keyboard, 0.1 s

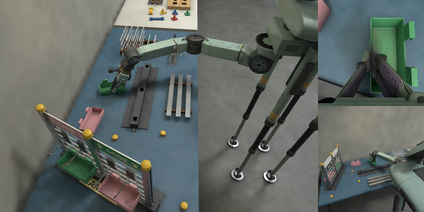R -259 893 916, -49 87 -11, -21 0 98, 2. Base. Camera 931, 0 75 66, 100 0 0

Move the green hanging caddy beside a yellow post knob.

> r6 x2
